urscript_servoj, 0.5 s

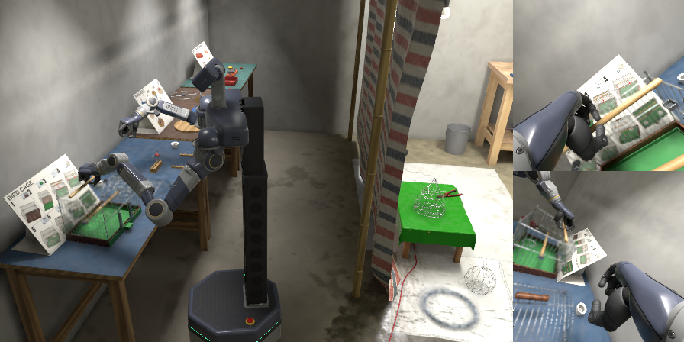R joints 79 69 -64 90 107 -65 -41, 520 -320 260, 31 29 -91, 67 61 42, 14, tips 17 27 107, 18 67 108, 6 44 74, -10 40 66, -22 39 60. L joints 33 59 -63 93 32 -58 25, 631 73 219, 39 -15 -91, -84 35 -42, 1, tips 19 -33 107, 19 -55 108, 6 -44 65, -10 -42 58, -21 -41 53. Torso joints 588. Base. Camera 32 1897 1185, -7 -89 -46, -100 9 -1
servoj([1.3721, 1.2056, -1.1237, 1.5713, 1.8607, -1.1377, -0.7225]) # right
rq_move(218) # right
set_thumb([0.017, 0.027, 0.107]) # right
set_index([0.018, 0.067, 0.108]) # right
set_middle([0.006, 0.044, 0.074]) # right
set_ring([-0.010, 0.040, 0.066]) # right
set_little([-0.022, 0.039, 0.060]) # right
servoj([0.5700, 1.0268, -1.0979, 1.6285, 0.5648, -1.0064, 0.4336]) # left
rq_move(251) # left
set_thumb([0.019, -0.033, 0.107]) # left
set_index([0.019, -0.055, 0.108]) # left
set_middle([0.006, -0.044, 0.065]) # left
set_ring([-0.010, -0.042, 0.058]) # left
set_little([-0.021, -0.041, 0.053]) # left
set_torso([0.588])
set_base([0.000, 0.000, 0.0000])

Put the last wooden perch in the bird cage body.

set_ring([-0.010, 0.041, 0.066]) # right
set_little([-0.021, 0.039, 0.060]) # right
servoj([0.6175, 0.9218, -1.1643, 1.6250, 0.5028, -0.9143, 0.4111]) # left
rq_move(254) # left
set_thumb([0.018, -0.038, 0.105]) # left
set_index([0.020, -0.051, 0.106]) # left
set_ring([-0.011, -0.042, 0.058]) # left
set_little([-0.021, -0.040, 0.053]) # left
set_base([0.000, 0.000, 0.0002])
